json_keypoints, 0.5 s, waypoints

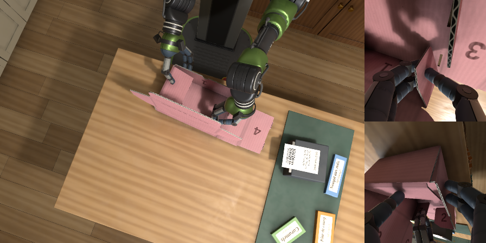R 451 -56 81, 44 35 -83, -88 37 -31, 62, tips 0 -41 145, 12 38 147, -12 39 147. L 563 119 55, 31 -36 -88, 13 93 -34, 0, tips 0 7 145, 12 -12 149, -12 -6 146. Base. Camera 767 58 933, -18 -6 -98, -31 95 0
{"right": {"points": [398.5, -98.2, 180.0, 487.3, -71.5, 93.6, 415.6, -41.1, 68.1], "thumb": [0.0, -40.8, 145.4], "index": [11.5, 37.5, 146.9], "middle": [-11.5, 39.0, 146.6]}, "left": {"points": [525.1, 162.8, 160.8, 564.0, 128.6, 52.1, 561.4, 110.0, 58.8], "thumb": [0.0, 7.2, 144.8], "index": [11.5, -11.6, 148.6], "middle": [-11.5, -6.1, 146.0]}, "base": [0.0, 0.0, 0.000]}

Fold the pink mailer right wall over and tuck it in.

{"right": {"points": [406.0, -83.6, 176.0, 487.4, -69.5, 80.5, 422.5, -28.4, 63.6], "thumb": [0.0, -38.5, 145.5], "index": [11.5, 35.5, 146.9], "middle": [-11.5, 38.8, 146.7]}, "left": {"points": [526.3, 162.7, 157.4, 564.6, 128.4, 48.5, 562.0, 109.7, 55.3], "thumb": [0.0, 1.7, 143.0], "index": [11.5, -3.8, 145.5], "middle": [-11.5, 6.7, 139.7]}, "base": [0.0, 0.1, 0.000]}
